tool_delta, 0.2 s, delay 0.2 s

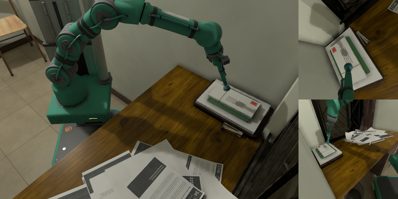R 363 696 709, 45 89 -5, -80 39 -45, 40. Camera 833, 0 74 68, 100 0 0

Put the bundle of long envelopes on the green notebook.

R483527454515509500500
